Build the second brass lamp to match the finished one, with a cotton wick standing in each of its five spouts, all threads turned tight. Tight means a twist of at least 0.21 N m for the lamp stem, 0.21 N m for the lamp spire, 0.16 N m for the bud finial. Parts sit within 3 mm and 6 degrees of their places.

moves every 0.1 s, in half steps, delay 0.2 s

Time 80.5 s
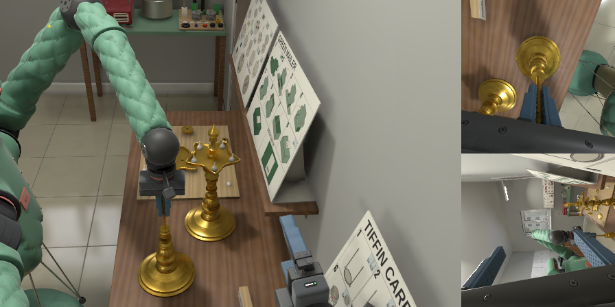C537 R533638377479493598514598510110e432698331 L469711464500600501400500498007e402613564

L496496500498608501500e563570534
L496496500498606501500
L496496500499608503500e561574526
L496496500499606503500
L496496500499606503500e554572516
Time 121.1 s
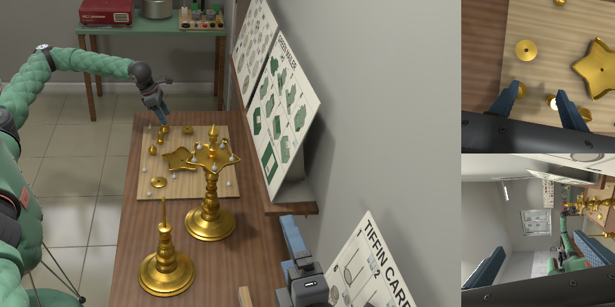C537 R533638377479493598514599510110e432698331 L448748637543591499499500400059e313715692

L493526519
hold
hold
hold
hold
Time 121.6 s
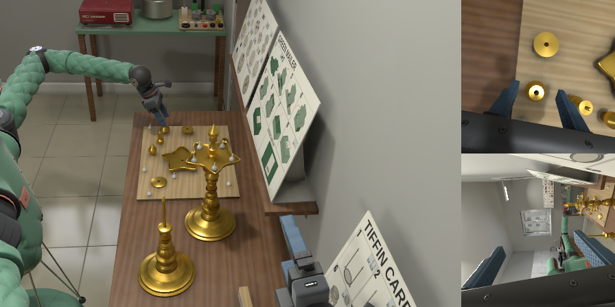C537 R533638377479493598514599510110e432698331 L446755644543590500499500400059e306718692

hold
L498498501
L500498500
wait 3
L497518502
L497538502500498500500
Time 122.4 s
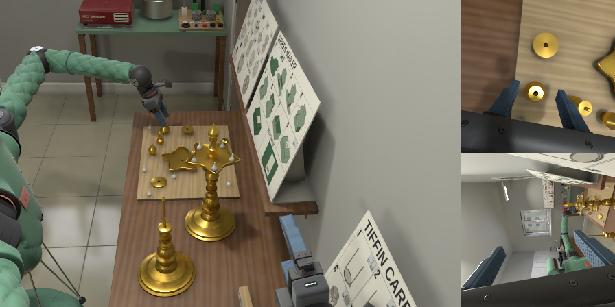C537 R533638377479493598514599510110e432698331 L446755644543590500499500400059e306718692

L497542502
L497532502
L497530502
L498526501
L498514501500500500500
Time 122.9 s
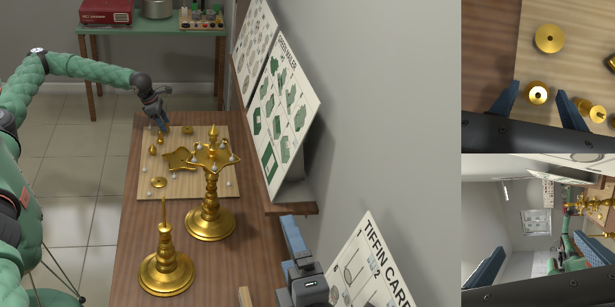C537 R533638377479493598514599510110e432698331 L446763644542591500500500400059e305719692

hold
hold
L498498501500500500460
L498498501500500500460
L498500501500500500460
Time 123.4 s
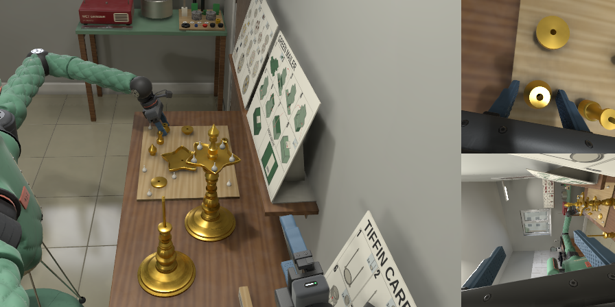C537 R533638377479493598514599510110e432698331 L446767644542591500500500400059e305720692

L498498501500500500460
L498498501500500500490
L498498501500500500490
L498498501500500500490
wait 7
L498472489
L502442476
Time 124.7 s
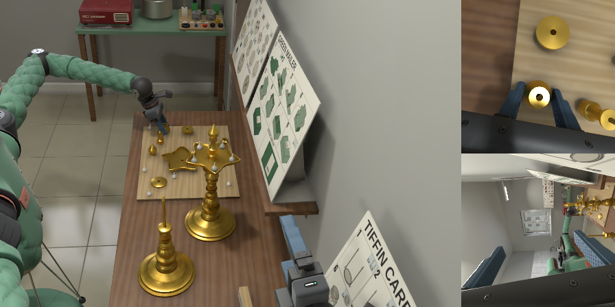C537 R533638377479493598514599510110e432698331 L446767644542591500500500400043e306720692

L504424457
Re508494505 L507416439e553478503
L510422428e564472501
L510426421e574474499
L511434418
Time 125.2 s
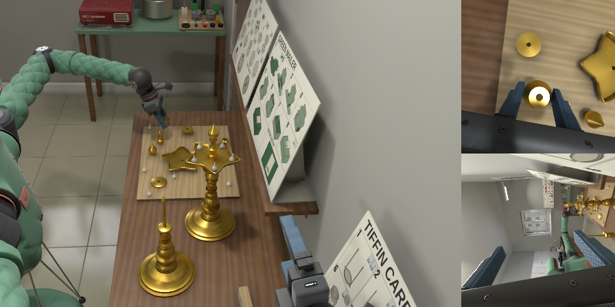C537 R533638377479493598514599510110e432698331 L448751633542591500500500400043e312717692

L512434413
L511442414
L513442410
L514444407e597468483
L511448407e595464479
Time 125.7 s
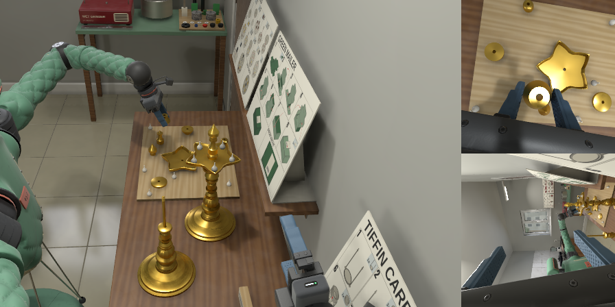C537 R533638377479493598514599510110e432698331 L451735610542591500500500400043e332711691

L511448407e600462472
L510450409e598464468
L511450407e599462463
L512450404e602460456
L512450404e601458450
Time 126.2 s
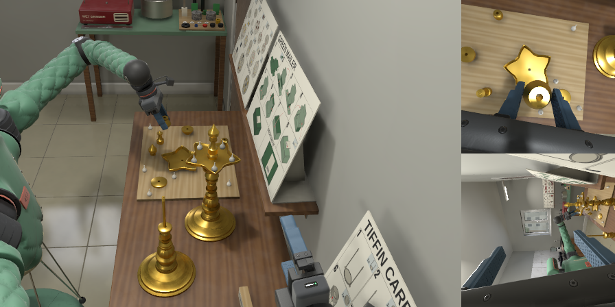C537 R533638377479493598514599510110e432698331 L456720583542591500500500400043e361698683

L512452404e598456445
L511454407e593458441
L511454407e590456436
L511456402e589456431
L511456402e584456427
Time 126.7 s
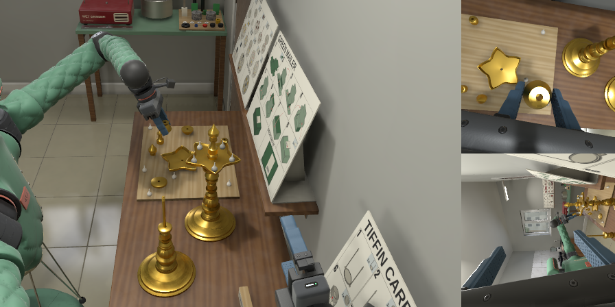C537 R533638377479493598514599510110e432698331 L459709559542591500500501400043e381688672

L510456400e581456422
L509456403e575456419
L510460405e570462420
L509460403e569462413
L509460403e564464409
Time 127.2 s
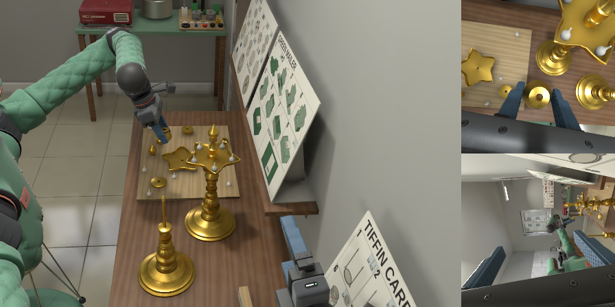C537 R533638377479493598514599510110e432698331 L463699532542591500500501400043e402675652

L510460400e561464404
L510462400e555464403
L511464402e549468404
L510466400e547470401
L508472399e543474398
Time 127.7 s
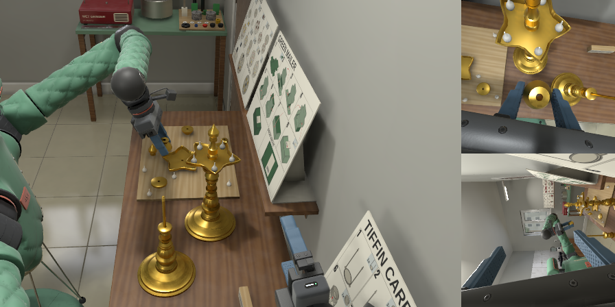C537 R533638377479493598514599510110e432698331 L467689502542591501500501400043e419661624

L507476400e541478398
L507486397e541486395
L507498400e538492397
L505512405e533500405
L502524431
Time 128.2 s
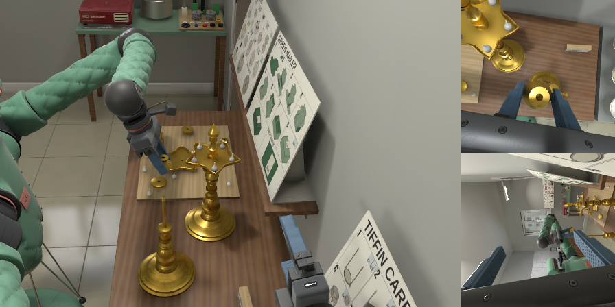C537 R533638377479493598514599510110e432698331 L470685477541591501500501400043e427655603

L501530460
L498520485
L496504498
hold
hold
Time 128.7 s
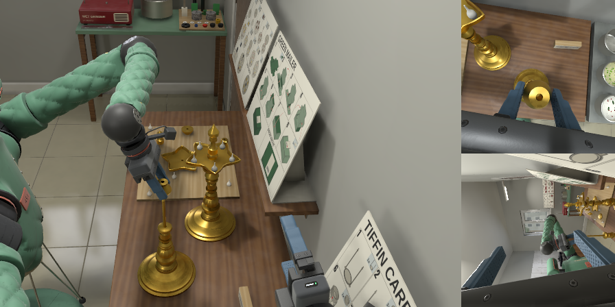C537 R533638377479493598514599510110e432698331 L471691463542591500500500400043e432656588

hold
hold
L498506504
L498516504
L498518504
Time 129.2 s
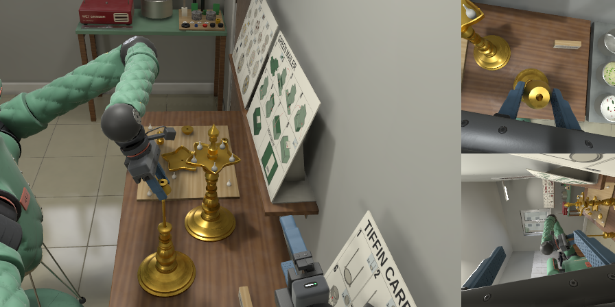C537 R533638377479493598514599510110e432698331 L471692463542591500500500400043e432656588

L498514501
L498506501
hold
hold
L497528502
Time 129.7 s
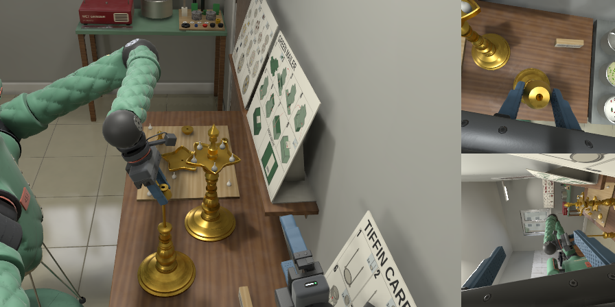C537 R533638377479493598514599510110e432698331 L471695464542591500500500400043e433658588

L497562502e517532494
L498582501e521542496
L498584501e522546494
L497574502e521544492
L497560502e518538491
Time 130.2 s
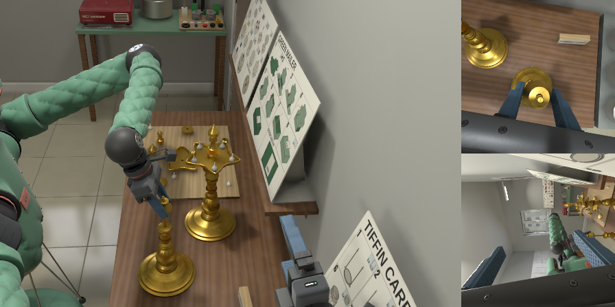C537 R533638377479493598514599510110e432698331 L471712464542591500500500400043e436665589

L496536500e514526492
L496518500
hold
hold
L498498501
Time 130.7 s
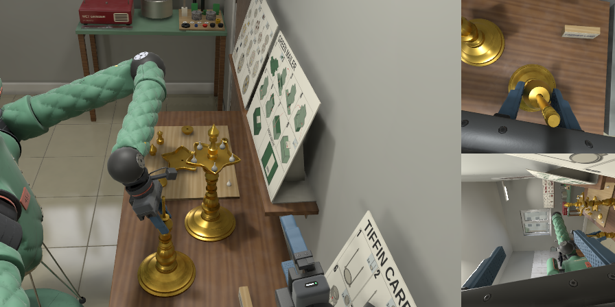C537 R533638377479493598514599510110e432698331 L471722464542591500500500400043e438669590

hold
L497496502
hold
hold
hold
L498498501500500500514
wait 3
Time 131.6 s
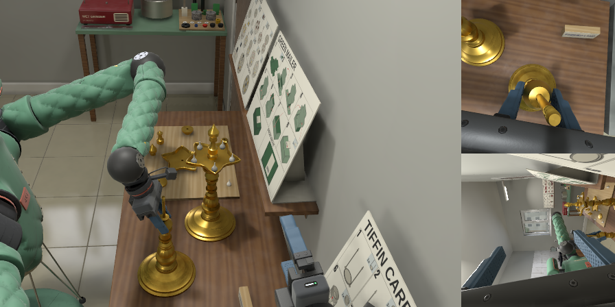C537 R533638377479493598514599510110e432698331 L471722464542591500500500400057e438669590

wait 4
L496496500
hold
L497496502
L497496502
hold
L496496500
L476488503
L449480505
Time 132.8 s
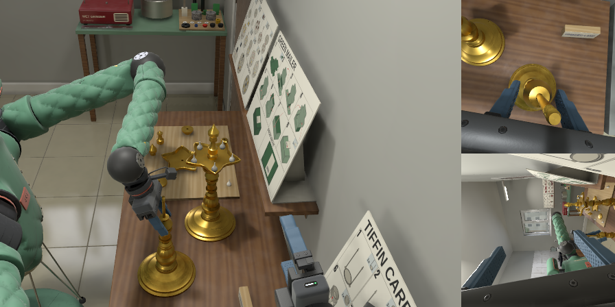C537 R533638377479493598514599510110e432698331 L471721464542591500500500400057e438669590

L428484520500494500500
L418498543500486500500
L431510568500480500500
L448520588500472500504e481498554
L469522594500468500500e479500557
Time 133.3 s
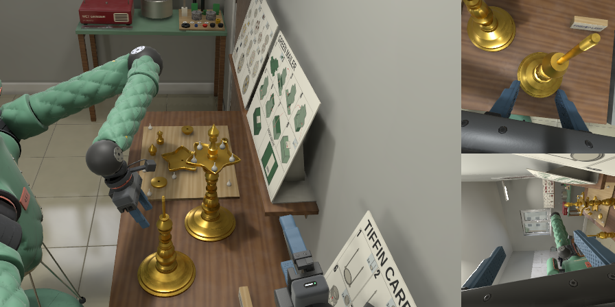C537 R533638377479493598514598510110e432698331 L454720472542591504509500400057e435666596

L477522596501464502504e479506557
L488520592501464502500e481510556
L497516586500464500504e480510552
L500516584500464500500e480510547
L502514581501464502500
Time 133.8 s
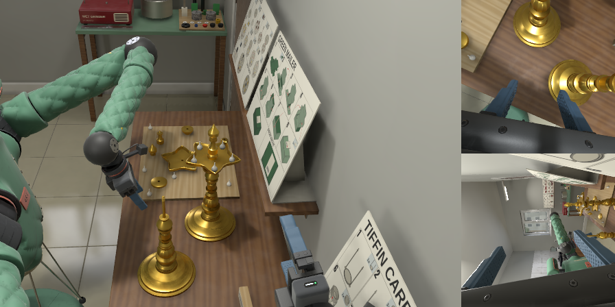C537 R533638377479493598514599510110e432698331 L449726494539591515536500407068e429665610

L507512577501464502500
L509514576502464499505
L508516575502466499500
L508516575500466500500e474496537
L507518577500464500500e469490538
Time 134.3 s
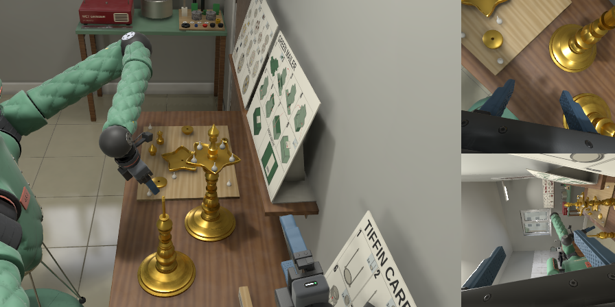C537 R533638377479493598514599510110e432698331 L451731516532591527565500424073e422667624

L503520578500464500500e474504537
L500526577500464500500e479520539
L497530579500464500500
L493536584502464499500
L489542589502466499500e461496540
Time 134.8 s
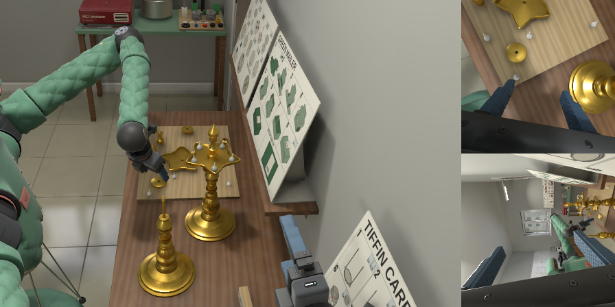C537 R533638377479493598514599510110e432698331 L453737536521591536586500450073e413668637

L487544586500470500500e456484536
L485546582500474500500e464510541
L486548562500482500500e481534535
L492546540500490500500e495534522
L496528516500496500500
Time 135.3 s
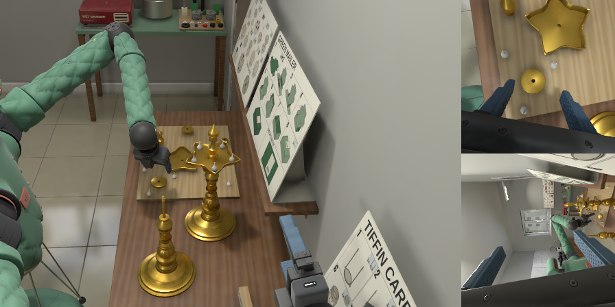C537 R533638377479493598514598510110e432698330 L450751560510591541597500477073e400671652

L499508505
hold
hold
L497518502
L498538504500498500500
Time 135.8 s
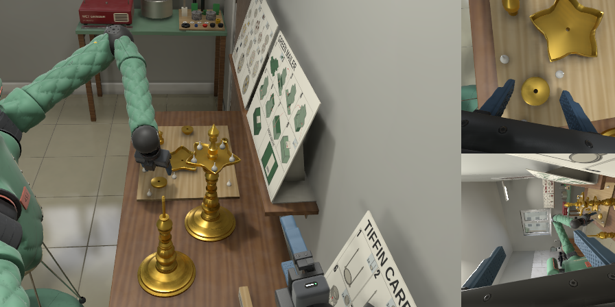C537 R533638377479493598514599510110e432698331 L450755562509591541598500479073e400673653

L499542503
L500534500
L497528499
L496526500
L497516502
